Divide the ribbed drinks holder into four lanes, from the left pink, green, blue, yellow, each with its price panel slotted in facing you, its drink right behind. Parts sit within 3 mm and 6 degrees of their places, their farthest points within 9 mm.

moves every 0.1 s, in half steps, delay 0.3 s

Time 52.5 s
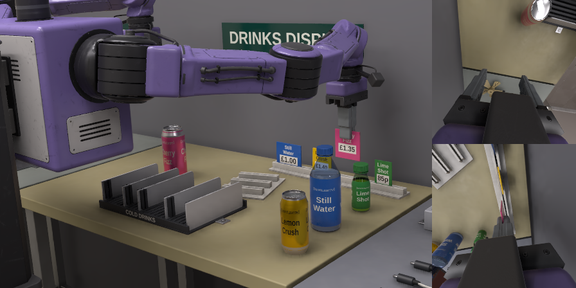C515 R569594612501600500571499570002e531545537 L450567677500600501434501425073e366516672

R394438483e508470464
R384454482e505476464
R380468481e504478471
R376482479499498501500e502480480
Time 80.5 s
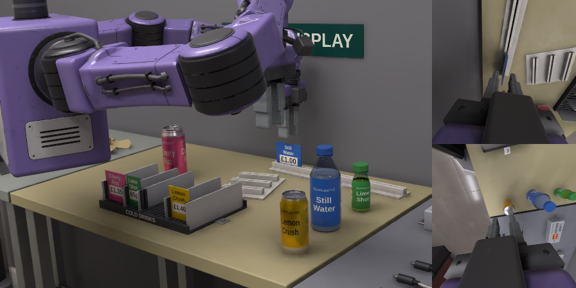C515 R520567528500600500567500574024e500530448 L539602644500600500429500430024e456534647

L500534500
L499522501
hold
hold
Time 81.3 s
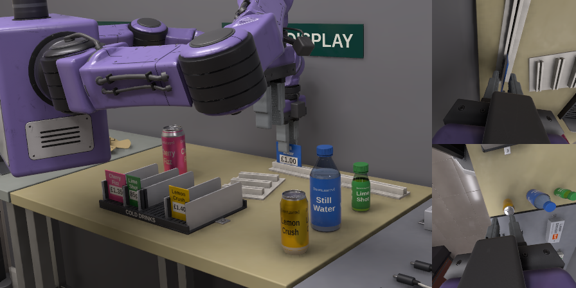C515 R520567528500600500567500574024e500530448 L539611644500600500429500430024e457538646

hold
hold
hold
L500486500
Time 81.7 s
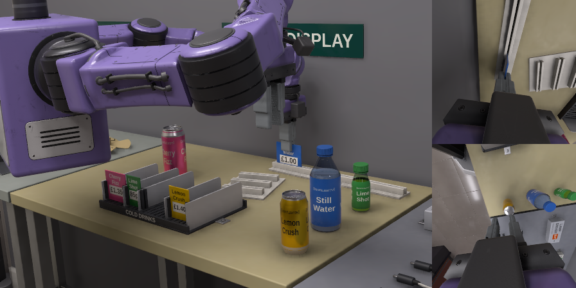C515 R520567528500600500567500574024e500530448 L539611644500600500429500430002e457538646

L499470499
L490444491
L478428480e478454531
L454428456500498500500e461444546
L430442434e453448552
L415458418e453448546
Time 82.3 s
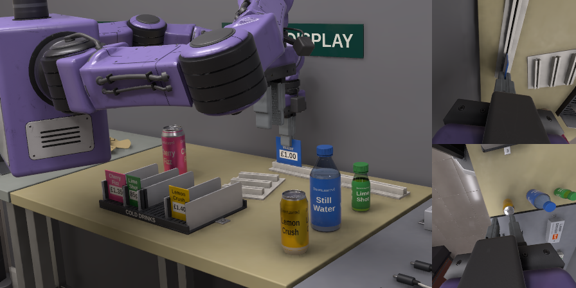C515 R520567528500600500567500574024e500530448 L538604643501600501429501430002e454532649

L409468413499498501500e455456538
L408476411
L408480411
L408484411499498501500e474464511
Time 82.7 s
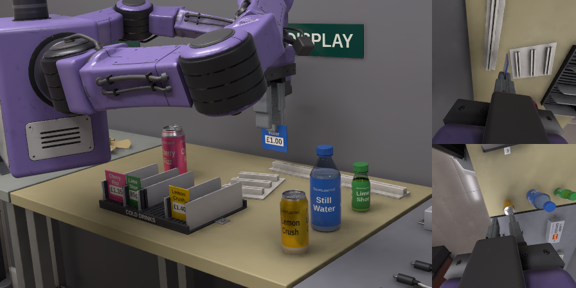C515 R520567528500600500567500574024e500530448 L527595633501600501430502429002e448525656

L408488411e479468505
L408490411499498501500e486472501
L408492411500498503500e493470493
L406494410e498470487
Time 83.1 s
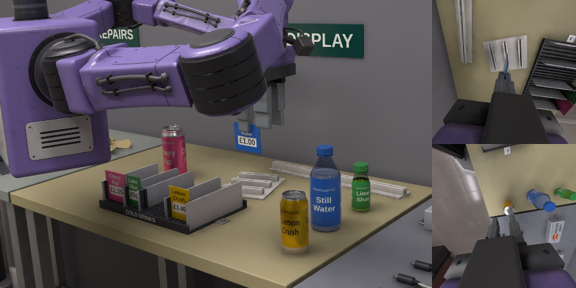C515 R520567528500600500567500574024e500530448 L510590617501600501430502428002e441516661

L406496410499498501500e503470481
L406498410e509470475
L406500410499498501500e515470468
L408506411499498501500e523472459
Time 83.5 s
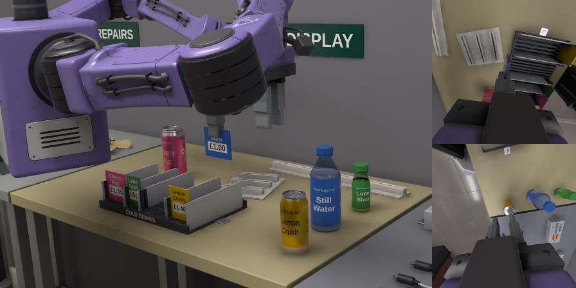C515 R520567528500600500567500574024e500531448 L493589601501600501431502427002e439511660

L410510411499498501500e529474453
L421518421499498501500e533482449
L433524434e533490452
L458528460
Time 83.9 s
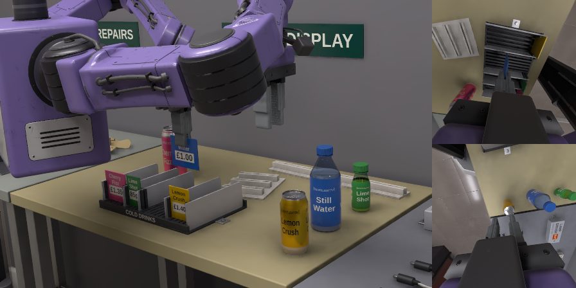C515 R520567528500600500567500574024e500530448 L476589584501600501432502426002e441505654

L481526483
L496518496
hold
hold
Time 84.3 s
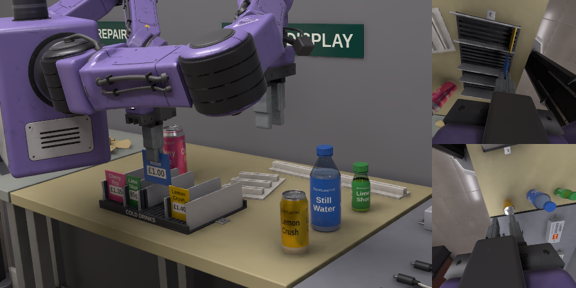C515 R520567528500600500567500574024e500530448 L463593572500600501433501426002e447502646

hold
L497504500
L496508502
L496514502
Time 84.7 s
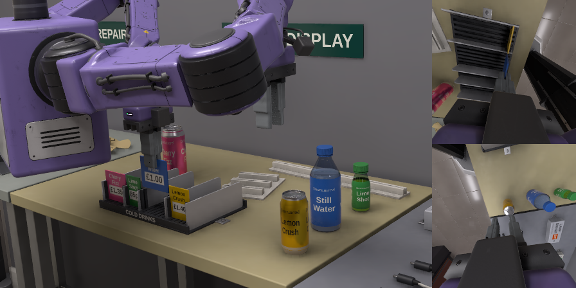C515 R520567528500600500567500574024e500530448 L462595571500600501433501426002e448503645

L497520500
L500532500
L500542500e518526495
L500544500
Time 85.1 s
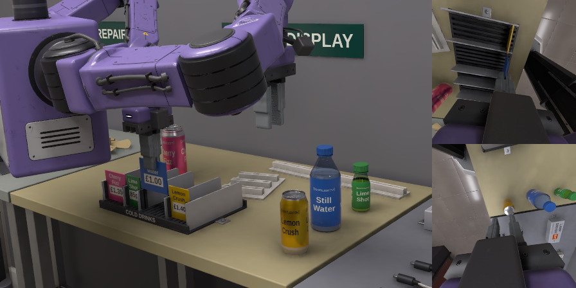C515 R520567528500600500567500574024e500530448 L462596571500600501433501426002e448504645

L500540500
L500530500
L500520500
hold
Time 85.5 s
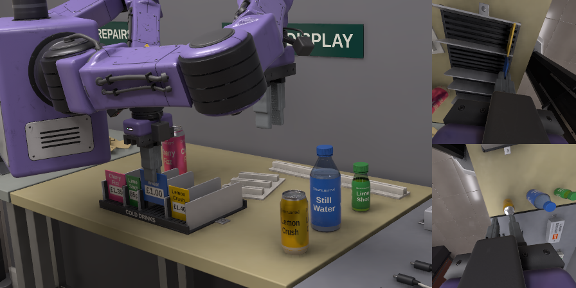C515 R520567528500600500567500574024e500530448 L462604571500600501433501426002e451507643

L500502500
hold
hold
R510502509500500500503 L499502501500500500522
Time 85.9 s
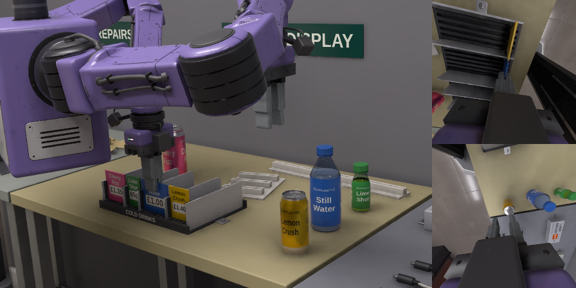C515 R520567528500600500567500574024e500530448 L462608571500600501433501426002e453509642

R524502521500500500509 L500500500
R546506542e535502545 L500488500
R567510560500500500508e546504563 L500472503
R582516577e552510579 L501446511e473474521
R589520583500500500503e551512589 L503428524e457468539
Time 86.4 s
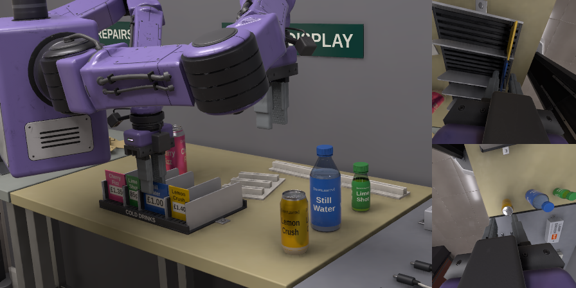C515 R522567529500600500567500574033e502530450 L462608571500600501433501426024e453510642

R592524586e546514595 L504428558e434472564
R592528586e539516600 L506440592e412484585
R592534586e532520602 L503452613e394498596
R591540585e524524605 L500458619e385510595
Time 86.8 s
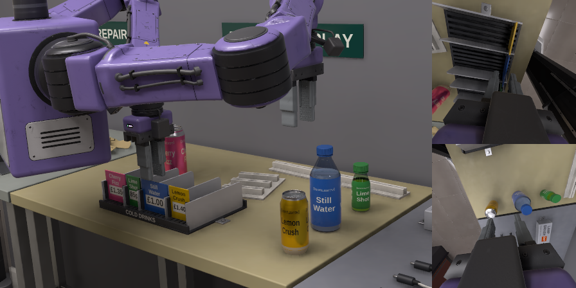C515 R536570542499600499567501574044e511532464 L462599573501600501433501426024e448505646

R589550580e517528607 L495460622e378518581
R585560576e508532607 L491462621e373524572
R570572563e502536593 L483464620e370534560
R553578548e495538574 L479466619e368544551
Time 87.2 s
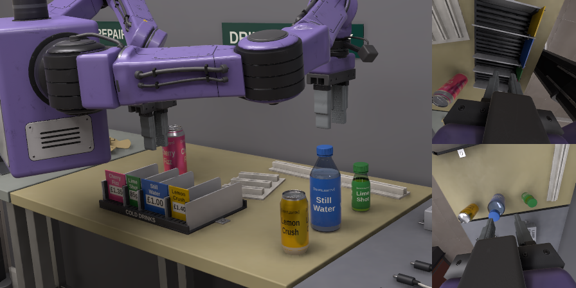C515 R553576558498600499567502574044e518535484 L463589592501600500433501426024e430504663

R533568527 L472468620
R516550512 L466468618
R506526503 L461468615
L455468613
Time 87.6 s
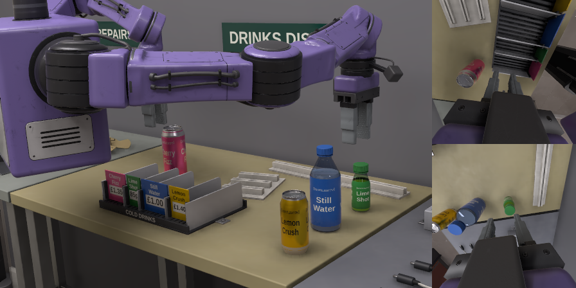C515 R567589570498600499567502574044e519541502 L461582614501600500433500426024e405510676

L448470612
L442472612
R500500500 L438474608
L432474605
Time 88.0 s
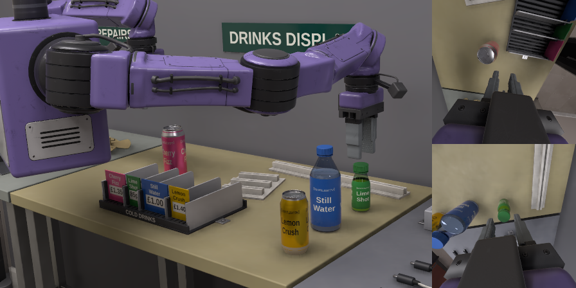C515 R569595571499600499567501574044e518544505 L454576636501600500433501426024e381523679

L427476601
L422478599e439550461
L417480595e436524458
L413484591e435504455
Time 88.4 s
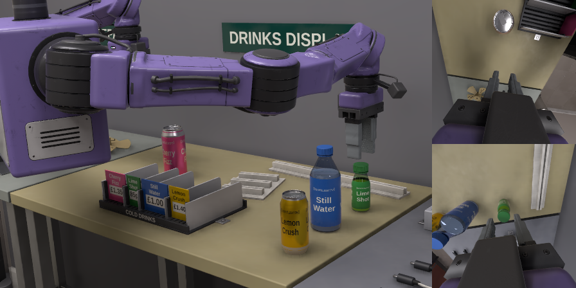C515 R569595572499600500567501574044e518544505 L443570656501600500433501426024e365542675

L414488584e438496455
L419494572e447492457
L439502553e460496467
L461508532e479500478
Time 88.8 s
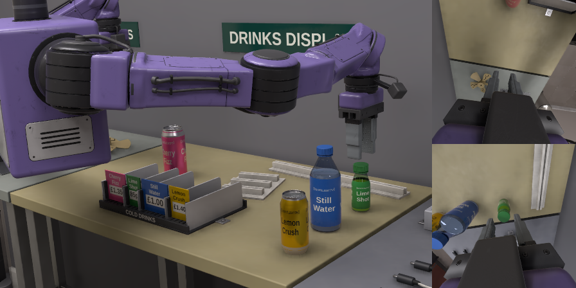C515 R569595572499600500567501574044e518544505 L428566674501600500433501426024e353549667

L481510515e491502489
Le494500495
hold
hold
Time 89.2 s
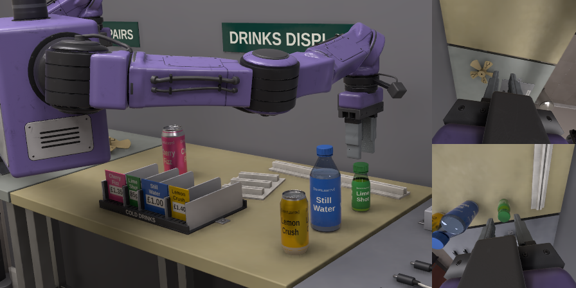C515 R569595572500600500567501574044e518544505 L416566685501600500433501426024e345549660

hold
R499512499
R499526499
R499540499
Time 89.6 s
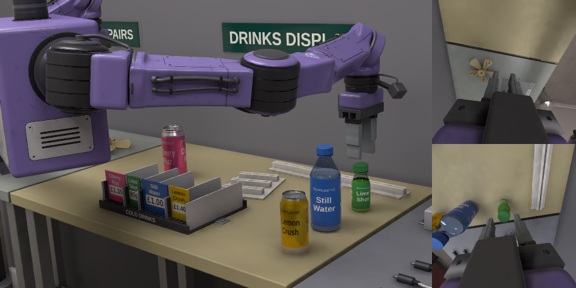C515 R569595571499600500567501574044e518544505 L415567685500600501433501426024e344549659

R500540500
R500532500
R500520500
hold
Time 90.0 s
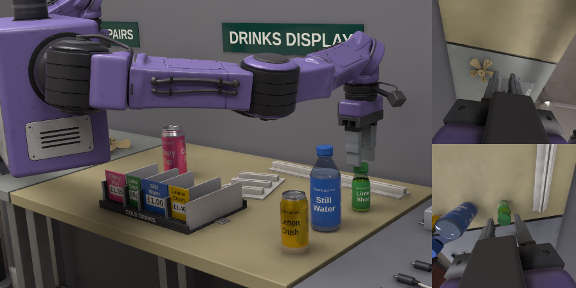C515 R569600571499600500567501574044e518545505 L415567685500600501433501426024e344549659

hold
R500500500
R500500500500500500493
hold
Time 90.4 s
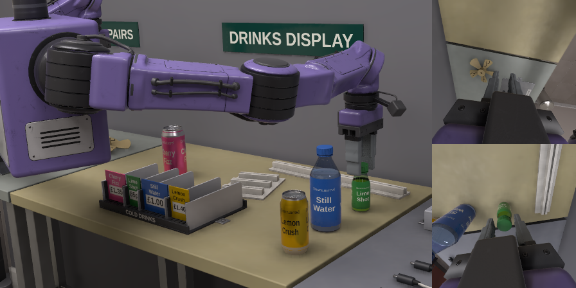C515 R569604571499600500567501574044e518547505 L415567685500600501433501426024e344549659

R500500500500500500493
hold
R500500500501500499493
hold
R500500500500500500500
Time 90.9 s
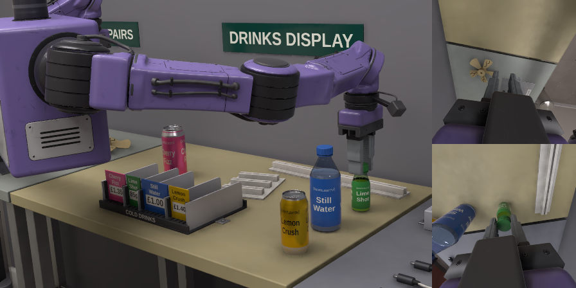C515 R569604571499600499567501574030e518547505 L415567685500600501433501426024e344549659

hold
R500500500500500500493
R500500500500500500504
hold
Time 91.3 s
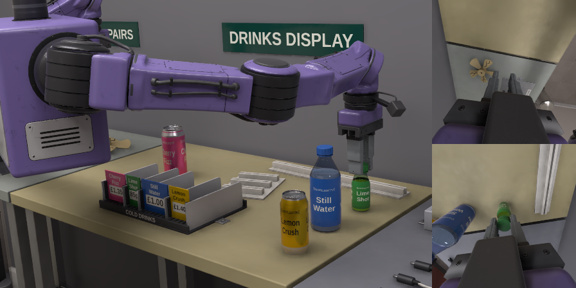C515 R569604572500600500567500574028e518547505 L415567685500600501433501426024e344549659

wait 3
R499488499
R496474499e501498496
R476454503
R451442507
R421440513
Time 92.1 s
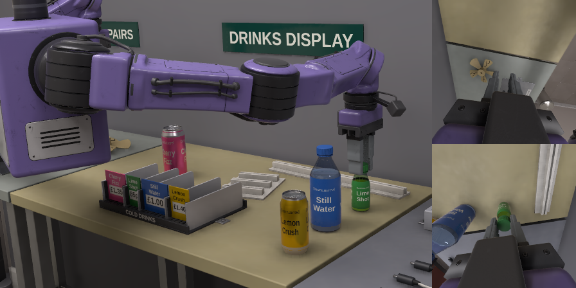C515 R568604572500600500567500574028e518547505 L415567686500600501433501426024e344549659

R400448515
R388458517e503478470
R382462517e502480477
R382468517e501480484
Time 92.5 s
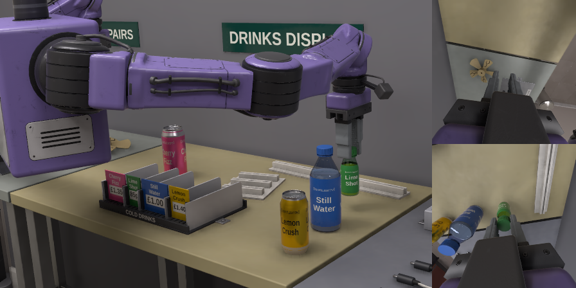C515 R561594573500600500567500574028e519544500 L415567685500600501433501426024e344549659

R379472518e501478493
R379474518e501476501
R378478519e500478508
R378480519e500474518
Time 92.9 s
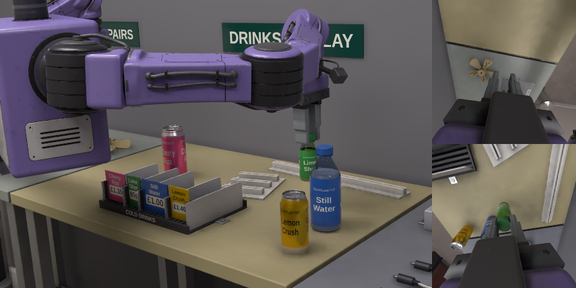C515 R540587576501600500567500574028e519539495 L415567685500600501433501426024e344549659

R378482519e499474528
R379484518e498474536
R378486519e496472540
R378488519e495472544
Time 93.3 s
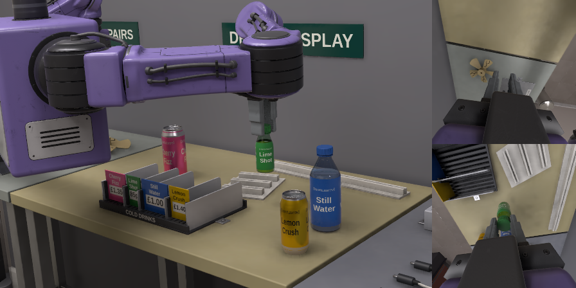C515 R517582580500600500567500574028e519535496 L415567685500600501433501426024e344549659

R376492518e491474554
R378494519e488476562
R378498519e484478569
R379502518e478482575
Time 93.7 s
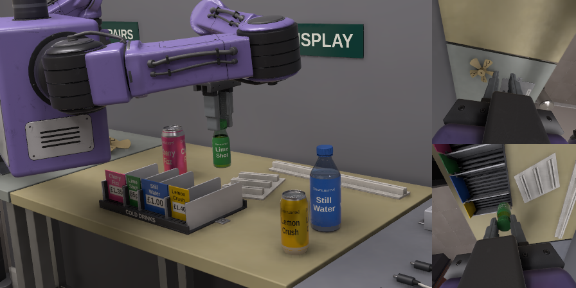C515 R495580583500600500567500574028e518530503 L415567685500600501433501426024e344549659

R383510516e476488575
R402524514
R426534511
R456536506
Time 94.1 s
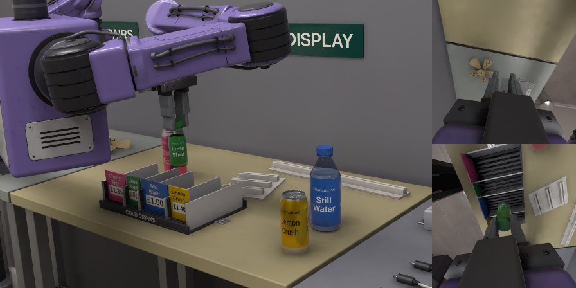C515 R472579587500600499567500574028e516525516 L415567686500600501433501426024e344549659

R482528502
R497516500
L501498499
hold
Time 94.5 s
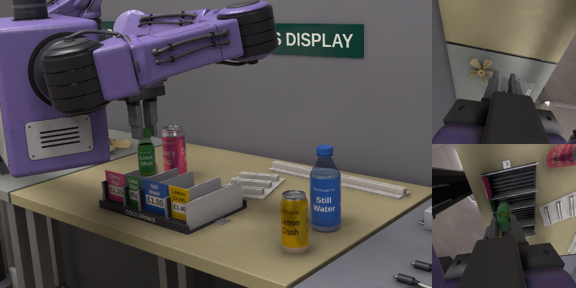C515 R456585589500600499567500574028e512526527 L415567686500600501433501426024e344549659

R500500500
hold
hold
R503506500
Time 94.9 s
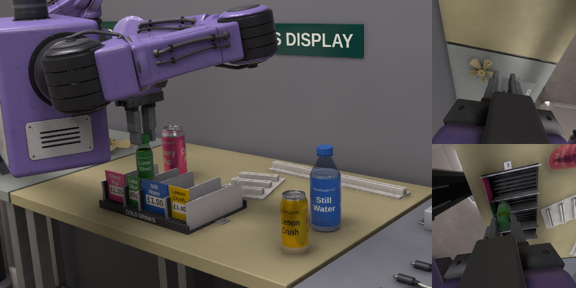C515 R456587589500600500567500574028e512527527 L415567685500600501433501426024e344549659

R504514498
R504528498e503528500
R503540500
R501548499
R500550500
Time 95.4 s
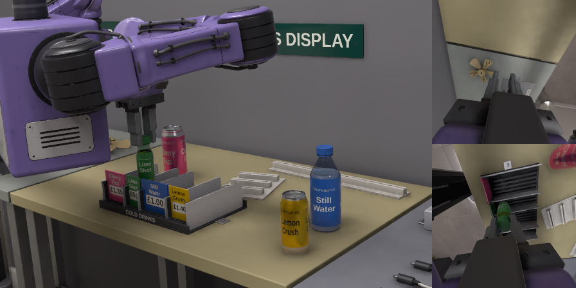C515 R456588589500600500567501574028e512528527 L415567685500600501433501426024e344549659

R500538500
R500526500
hold
hold
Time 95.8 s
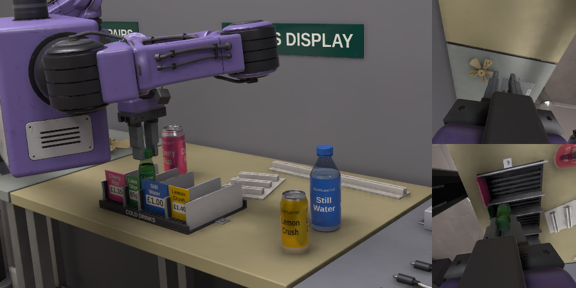C515 R457596589500600500567501574028e512534527 L415567685500600501433501426024e344549659

hold
R500502500500500500524
hold
hold
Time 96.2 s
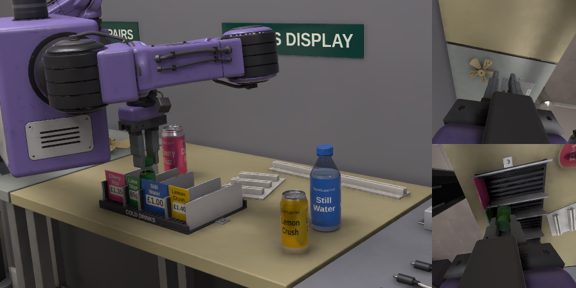C515 R457599589500600500567500574028e512535527 L415567685500600501433501426024e344549659

hold
R499492499
R499480499e500494500
R504458496e504476490
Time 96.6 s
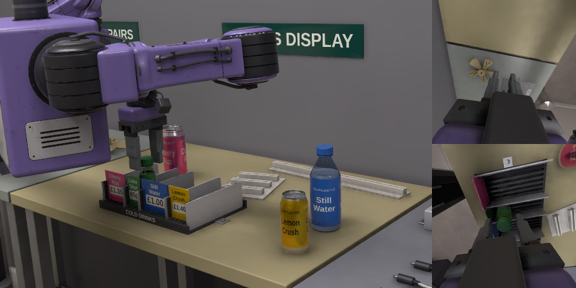C515 R457600590500600500567500574052e512536527 L415567686500600501433501426024e344549659

R514436488e506464481
R535432470500500500505e517460451
R561448444e528472415
R584472425500500500504e530492389
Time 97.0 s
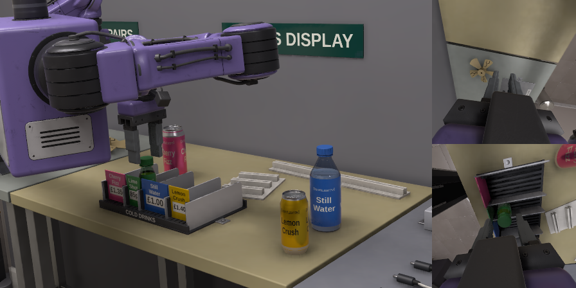C515 R457595589500600500567500574052e512534527 L415567686500600501433501426024e344549659

R595484416e525502374
R597490413499500499503e516512369
R595494413
R595498413
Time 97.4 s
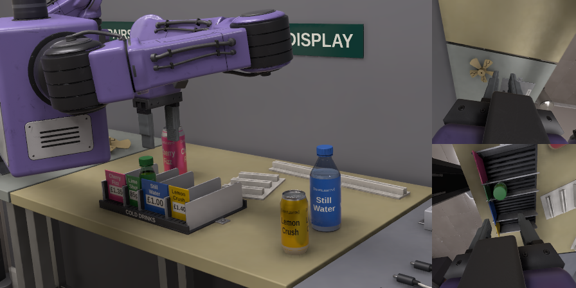C515 R469586579500600501567500574060e517529513 L415567686500600501433501426024e344549659

R595500413e482518371
R596502414e473518378
R596504414e464520387
R596506414e458518395
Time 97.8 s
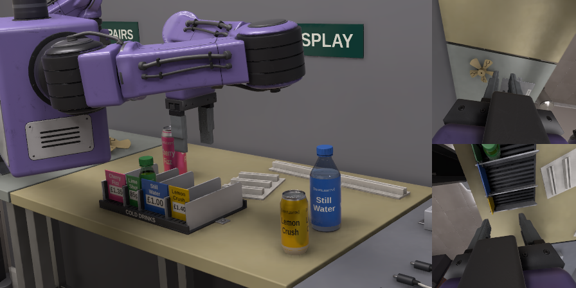C515 R487584563500600501567500574063e518531487 L415567686500600501433501426024e344549659

R595508413e452516400
R596512412e452514413
R597514413e452510427
R593520417e455508443
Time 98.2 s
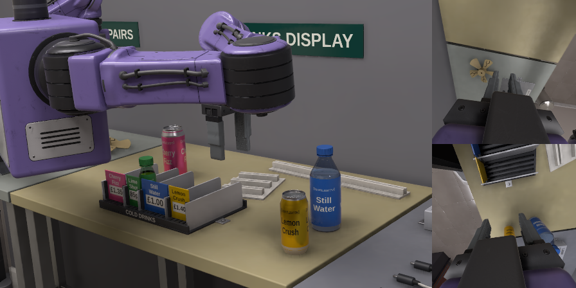C515 R504585547500600501567500574063e512534465 L415567685500600501433501426024e344549659

R584524425e461508454
R565528440e471510469
R542530462
R519526482
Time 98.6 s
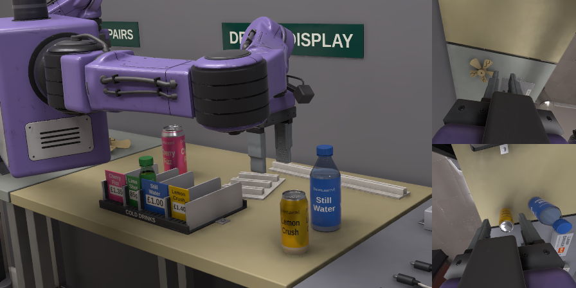C515 R522588531500600500567500574063e503537451 L415567685500600501433501426024e344549659

hold
R501504499
hold
hold
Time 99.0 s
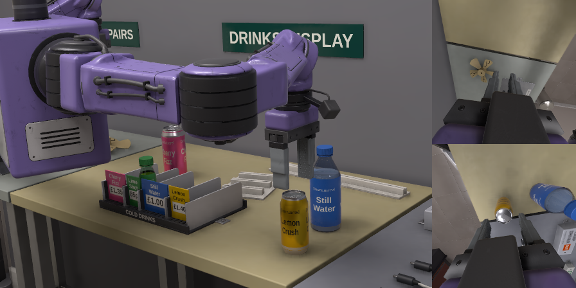C515 R529593524500600500567500574063e499538446 L415567685500600501433501426024e344549659

R499510501
R499524501
R497538503
R500546503
R500546500
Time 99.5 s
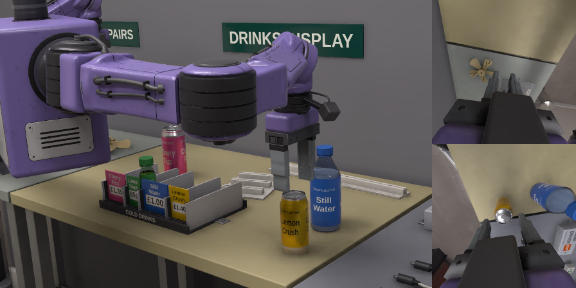C515 R529594524500600500567500574063e499538446 L415567685500600501433501426024e344549659

R500540500
R500526500
R500516500
hold
